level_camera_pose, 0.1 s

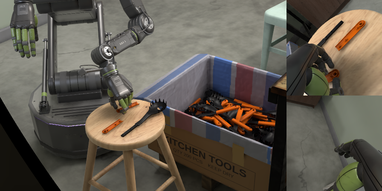R -404 610 1333, -1 100 0, 8 0 -100, 96, tips 15 -12 123, 21 106 124, 4 106 125, -13 107 122, -28 104 102. L -154 928 1389, 0 100 0, -60 0 80, 12, tips 18 -28 107, 18 -66 108, 6 -43 73, -9 -40 64, -21 -39 57. Camera 1379, -4 53 85, 100 7 0
R399653583499600500508500400096t500500500i500500500m500500500r500500500l500500500 L462732597500600500440500580012t500500500i500500500m500500500r500500500l500500500

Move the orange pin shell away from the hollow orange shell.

L462731597500600500440500580012t500499500m500500501r499500502l500500502
